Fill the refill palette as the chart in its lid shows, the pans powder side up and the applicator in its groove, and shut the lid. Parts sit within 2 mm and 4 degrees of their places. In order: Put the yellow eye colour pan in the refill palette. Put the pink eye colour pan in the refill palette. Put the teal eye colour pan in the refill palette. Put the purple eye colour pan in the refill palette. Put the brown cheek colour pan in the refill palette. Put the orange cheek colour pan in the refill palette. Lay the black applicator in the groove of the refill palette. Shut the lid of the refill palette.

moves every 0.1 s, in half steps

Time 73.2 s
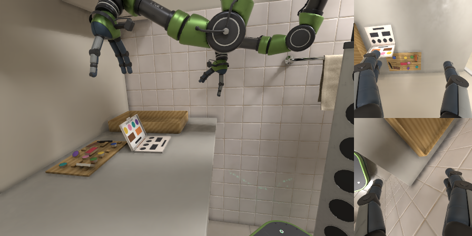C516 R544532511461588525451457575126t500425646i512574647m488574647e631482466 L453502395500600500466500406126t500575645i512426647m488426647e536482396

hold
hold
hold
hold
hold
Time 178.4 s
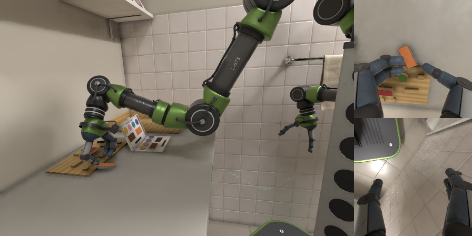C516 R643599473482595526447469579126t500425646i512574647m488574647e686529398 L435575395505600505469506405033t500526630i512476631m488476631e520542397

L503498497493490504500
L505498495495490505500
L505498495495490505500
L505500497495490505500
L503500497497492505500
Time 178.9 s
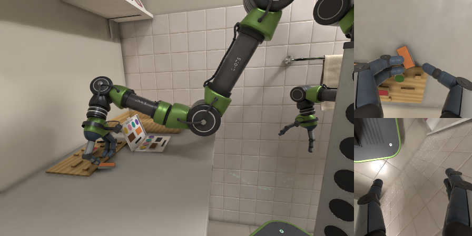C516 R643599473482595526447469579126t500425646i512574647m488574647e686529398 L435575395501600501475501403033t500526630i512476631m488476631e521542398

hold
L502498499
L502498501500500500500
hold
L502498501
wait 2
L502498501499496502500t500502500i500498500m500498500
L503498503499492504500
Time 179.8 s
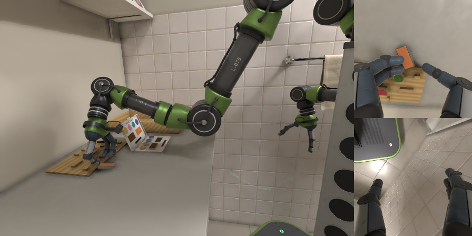C516 R643599473482595526447469579126t500425646i512574647m488574647e686529398 L435575394500600500478500402033t500526630i512475631m488475631e521542398

L503498505498488506500
L505498505498486506500
L504500507500486506500
L504500507500486506500
L504500507500488506500
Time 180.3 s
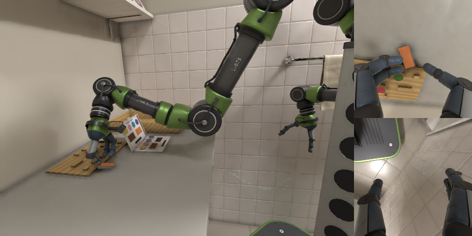C516 R643599473482595526447469579126t500425646i512574647m488574647e686529398 L435575395496600499487499401037t500527630i512474631m488474631e522543398

L503498505498488506500
L505500505498488506500
L505500505500486506500
L505500505500486506500
L503500505500486506500
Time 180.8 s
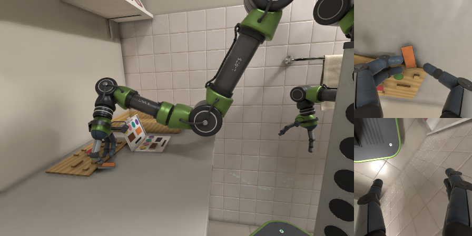C516 R643599473482595526447469579126t500425646i512574647m488574647e686529398 L436576397492600498496498400037t500527630i512474631m488474631e523543399

L503500505500486506500
L505500505500486506500
L505500505500488506500
L504500507500488506500
L504500507500488506500
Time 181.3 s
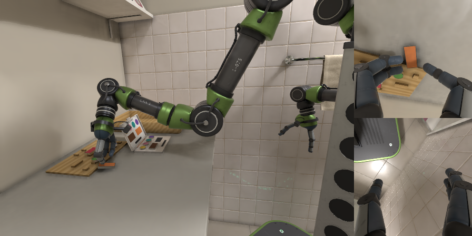C516 R643599473482595526447469579126t500425646i512574647m488574647e686529398 L436576398487599497505498400037t500527630i512474631m488474631e523543399

L503498505500488506500
L503498503
L502500501
L502508501
L502516501
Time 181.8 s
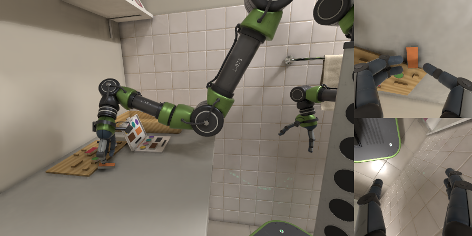C516 R643599473482595526447469579126t500425646i512574647m488574647e686529398 L436576398485599497511498401037t500527630i512474631m488474631e524544399

L502524501
L502528501
L502526499
L502522499
L502514499
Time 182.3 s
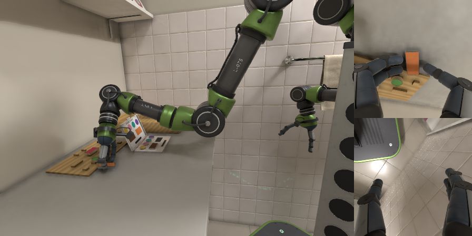C516 R643599473482595526447469579126t500425646i512574647m488574647e686529398 L436582399485599497511498401037t500527630i512474631m488474631e525544399

hold
L502502501
hold
Lt500495500i500505500m500506500
hold
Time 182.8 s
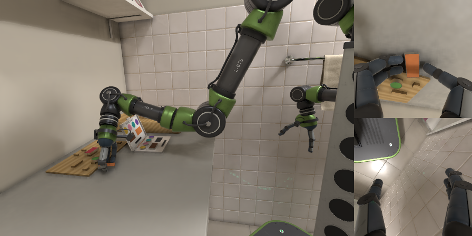C516 R643599473482595526447469579126t500425646i512574647m488574647e686529398 L436583399485599497511498401036t500527630i512474631m488474631e525544399

Lt500495500i500505500
Lt500495500i500505500m500506500
Lt500495500i500505500m500506500
Lt500497500i500502500
Lt500499499m500501499
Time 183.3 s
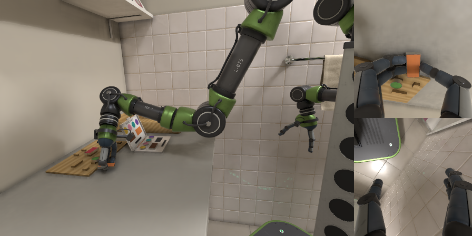C516 R643599473482595526447469579126t500425646i512574647m488574647e686529398 L436583399485599497511498401023t500521630i512480631m488482632e525544399

Lt500497498i500502499m500501498
hold
Lm500502499
L502494501t500498499
L502486501
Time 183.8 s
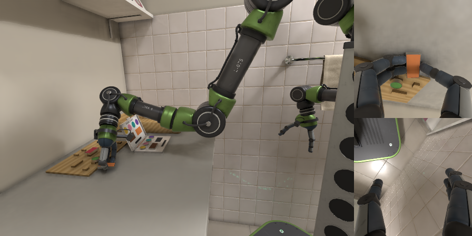C516 R643599473482595526447469579126t500425646i512574647m488574647e686529398 L436583399485599497511498401023t500521629i512480631m488482631e525544399

L502474501
L502466499
L502462499
L501464498
L502470501
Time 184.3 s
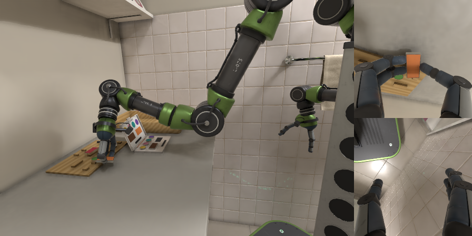C516 R643599473482595526447469579126t500425646i512574647m488574647e686529398 L436577398485599497511498401023t500521629i512480631m488482631e524544399

L502482501
hold
hold
hold
L509498506500508500500
L517496513498516499500
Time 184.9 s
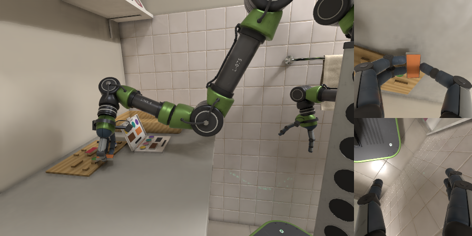C516 R643599473482595526447469579126t500425646i512574647m488574647e686529398 L436575399485599497510498401023t500521629i512480631m488482631e524544399

L529496522497528497500
L539494531495538497500
L546496537495544497500
L548496539495548497500
L549496540495548497500
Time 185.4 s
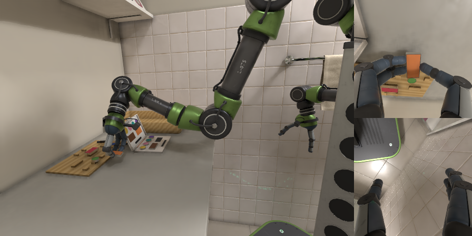C516 R643599473482595526447469579126t500425646i512574647m488574647e686529398 L443575405487599497485495401023t500521629i512480631m488482631e532547400

L549494542495550497500
L549494542495550497500
L549496540495550497500
L548496539495548497500
L547496541495550497500
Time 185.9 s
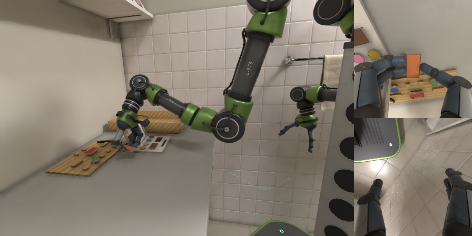C516 R643599473482595526447469579126t500425646i512574647m488574647e686529398 L453574414488599498452492413023t500521629i512480631m488482631e542550399

L545496543495550497500
L544496545495550497500
L541496548497550497500
L539498548497548497500
L537498549497548495500
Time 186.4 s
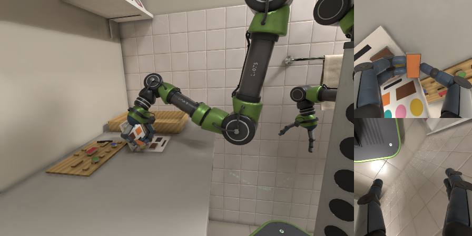C516 R643599473482595526447469579126t500425646i512574647m488574647e686529398 L461573423490599498424491435023t500521629i512480631m488482631e550551398

L534498550497550495500
L531498554497550497500
L531498556499550498500
L529500555499550498500
L527498555499550496500
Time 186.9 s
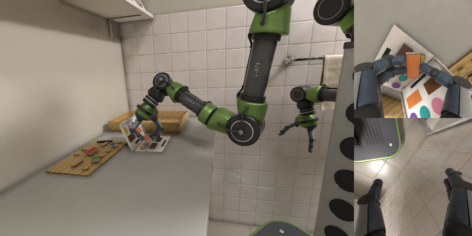C516 R643599473482595526447469579126t500425646i512574647m488574647e686529398 L467573434492600499407492465023t500521629i512480631m488482631e554552397

L526498557499550496500
L526498557497550497500
L526500557499550498500
L526500557499548498500
L525500554499548498500
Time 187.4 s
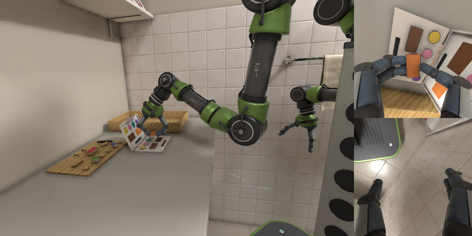C516 R643599473482595526447469579126t500425646i512574647m488574647e686529398 L472573446494600499400494500023t500521629i512480631m488482631e555552397

L524502550499544498500
L520512541501536498500
L515524529501526498500
L510534517501516498500
L504536507
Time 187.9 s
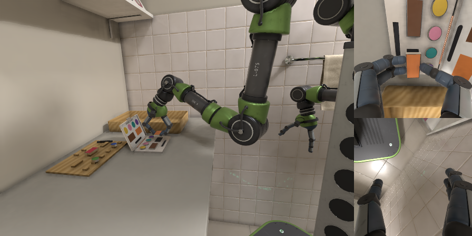C516 R643599473482595526447469579126t500425646i512574647m488574647e686529398 L475576453495600499403496522023t500521629i512480631m488482631e556552397

L503528503
hold
L500504500502500501500
L500500500
hold
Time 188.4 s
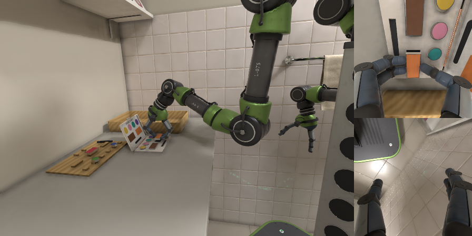C516 R643599473482595526447469579126t500425646i512574647m488574647e686529398 L476580454496600500403496525023t500521629i512480631m488482631e557552396

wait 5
L501500498
hold
hold
L500502500
L498506499
L498508499
L501508498
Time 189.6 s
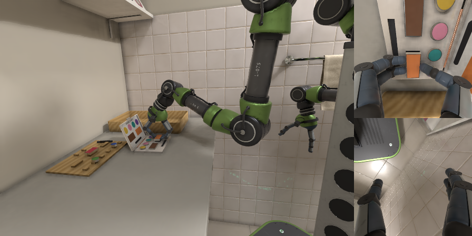C516 R643599473482595526447469579126t500425646i512574647m488574647e686529398 L475581454496600500403496525023t500521629i512480631m488482631e557552396

hold
Lt500499500i500502499m500501500
L500500500i500501500
Lt500501500i500499500m500499500
L500500500t500502500i500497500m500498500
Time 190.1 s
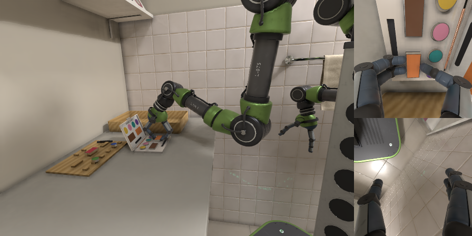C516 R643599473482595526447469579126t500425646i512574647m488574647e686529398 L475582454496600500403496525023t500521630i512480631m488482631e557552396

Lt500503500i500497500m500497500
Li500497500m500497500
hold
Li500498500m500498500
Lm500498500
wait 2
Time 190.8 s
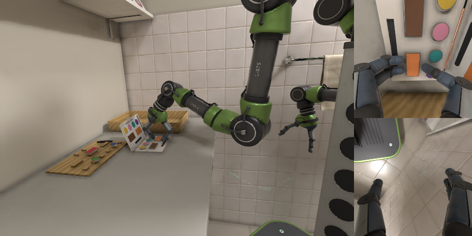C516 R643599473482595526447469579126t500425646i512574647m488574647e686529398 L475582454496600500403496525030t500524630i512476631m488478631e557552396

L502478501
L502456501t500501499
L500434500t500500499i500501500m500499500
L501424498
L496418499498496499500t500499500
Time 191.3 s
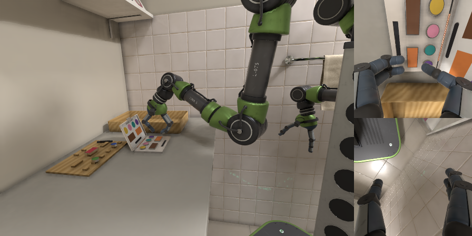C516 R643599473482595526447469579126t500425646i512574647m488574647e686529398 L475572454496600500403496525031t500524629i512477631m488477631e555552398

L490414499500492500500t500496501i500504500m500504500
L475414500501480498500i500505500m500505500
L461414500501468498500t500495500i500505500m500505500
L448416501502458499500t500498499i500501499m500501499
L442418501502452499500t500497498i500502499m500502499
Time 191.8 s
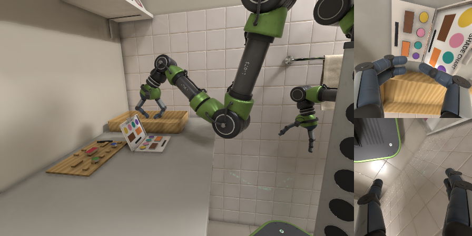C516 R643599473482595526447469579126t500425646i512574647m488574647e686529398 L469555454496600500400496506021t500519629i512481630m488481630e544549406

L440430501502450499500t500499500i500501500m500501500
L440446501502450499500t500498500i500502500m500502500
L440464499502450499500t500499500
L440478499502450499500t500500501
L440492499502450499500i500500501
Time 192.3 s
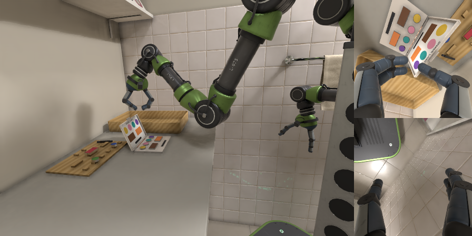C516 R643599473482595526447469579126t500425646i512574647m488574647e686529398 L456546454498600501404498471018t500518629i512483630m488483630e530543416

L440502499501450498500
L442512499501450498500
L440518499500452500500
L440524501502452501500
L442526501502450501500
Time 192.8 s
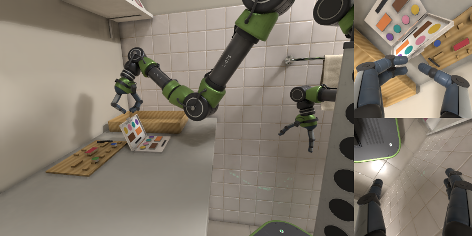C516 R643599473482595526447469579126t500425646i512574647m488574647e686529398 L444550454499600502420500441019t500518630i512483631m488483630e521537420

L442526499502450499500
L440526499502450499500
L440526499502450499500
L442526499502450499500
L442526499502450499500
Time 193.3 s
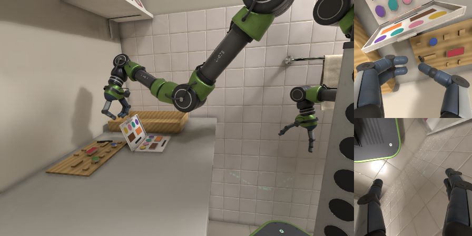C516 R643599473482595526447469579126t500425646i512574647m488574647e686529398 L431556454499600503445502416019t500518630i512483631m488483630e511530424

L440526499501452498500
L440526499501452498500
L440526499501452498500
L442526499502452499500
L446524500502454499500
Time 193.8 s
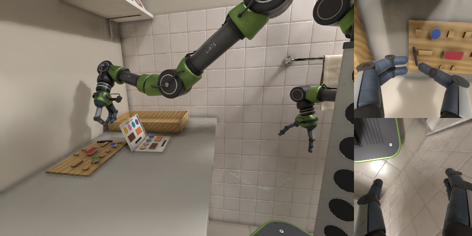C516 R642599473482595526447469579126t500425646i512574647m488574647e686529398 L420561454501600503473503404019t500518630i512483631m488483630e499517427

L457518499502462501500
L467512500500470500500
L484506500500482500500
hold
hold
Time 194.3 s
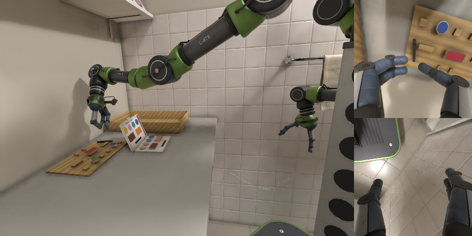C516 R642599473482595526447469579126t500425646i512574647m488574647e686529398 L413564454501600504493504400019t500518630i512483631m488483630e491505429

hold
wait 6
R502504501 L504502499
R502518501e499518502 L504514499e500518500
R502536499e499536502 L504532499e500534500
R502550499e500550500 L502548499e500548500
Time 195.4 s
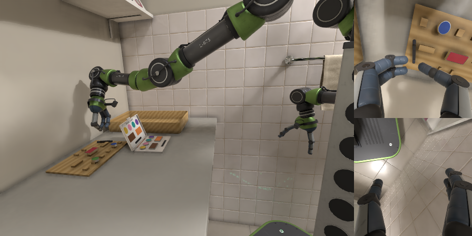C516 R643603473482595526447469579126t500425646i512574647m488574647e686531398 L414567454500600504493504400019t500518630i512483631m488483630e491507429

R502554499e500556500 L502554501e500554500
R502548501e500554500 L502546501e500552500
R502534501e500540500 L502530499e500538500
hold
hold
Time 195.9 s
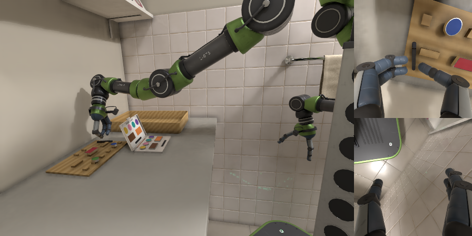C516 R642610473482595526447469579126t500425646i512574647m488574647e686540398 L413575454500600504493504400019t500518630i512483631m488483630e491516429

R502502499 L502500499
hold
hold
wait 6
L502512499500496500500m500500501
L501526498500494500500
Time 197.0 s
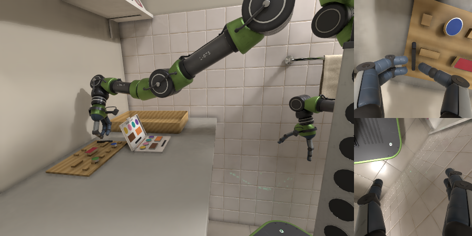C516 R643611473482595526447469579126t500425646i512574647m488574647e686540398 L413576454500600504494504400019t500518630i512483631m488483630e491516429

L501538498500494500500
L500538500
L502526501
hold
hold
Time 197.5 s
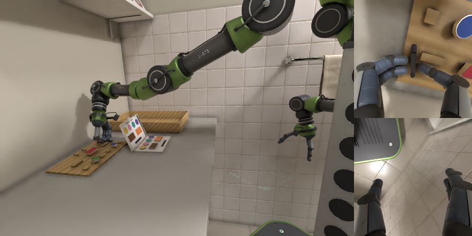C516 R643611473482595526447469579126t500425646i512574647m488574647e686540398 L413582453500600504496504400018t500518629i512483631m488483631e489513429

hold
hold
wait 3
Lt500496501i500505500m500505500
L502500499
Lt500495500i500506499m500506499
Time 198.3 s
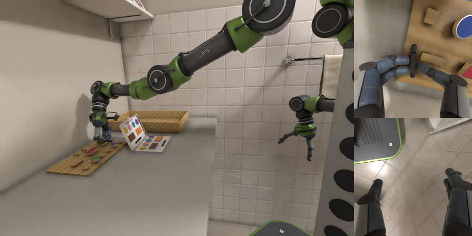C516 R643611473482595526447469579126t500425646i512574647m488574647e686540398 L413582453500600503496503400013t500515629i512486631m488486631e489513429

Lt500495500i500506499m500506499
Lt500495500i500505500m500505500
Lt500500501i500505500m500505500
Lt500500499i500500499m500500499
hold
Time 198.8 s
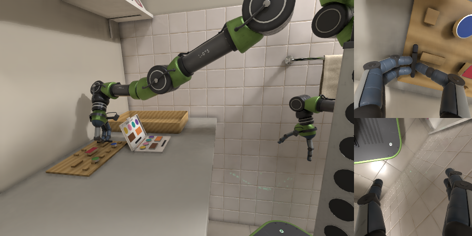C516 R643611473482595526447469579126t500425646i512574647m488574647e686540398 L413582454500600504496504400006t500513629i512490631m488490631e489513429

L504500499
L504492499
L504482499
L502472501
L502466501
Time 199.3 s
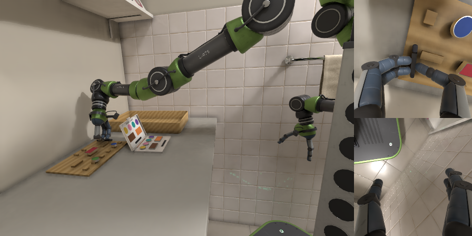C516 R643611473482595526447469579126t500425646i512574647m488574647e686540398 L413579454500600504496504400006t500513629i512489630m488489630e490514429

L502466499
L502468499
L502478499
hold
hold
